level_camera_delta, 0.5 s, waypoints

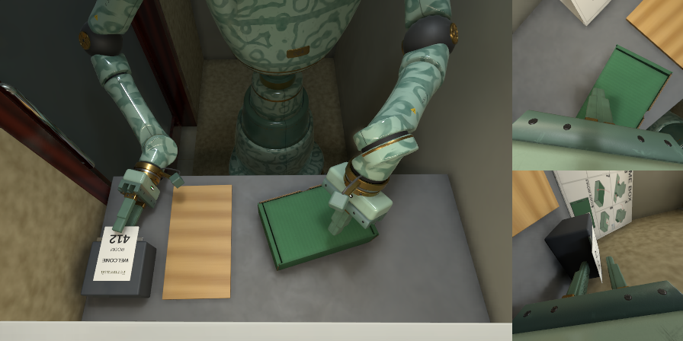R -309 672 186, -26 0 -97, 0 -100 0, 32. L 141 602 167, -21 90 -37, -55 21 81, 0. Base. Camera 1597, -2 90 44, 100 2 0

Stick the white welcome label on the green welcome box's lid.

R500500501500500500468 L500500500500500500501 B500500500
